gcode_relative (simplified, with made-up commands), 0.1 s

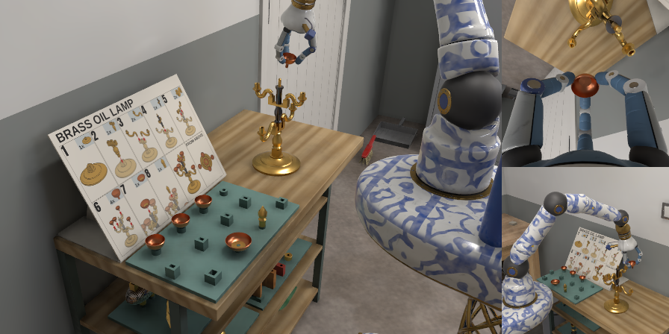R 577 -196 294, 26 -8 -96, 90 37 21, 34, tips 0 -25 146, 21 12 146, -22 12 147. Base. Camera -131 945 712, 51 -70 -49, -80 -59 1

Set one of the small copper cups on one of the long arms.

G91 G1 X-2.7 Y-4.9 Z-20.5 A1.5 B3.2 C0.1 S19.3
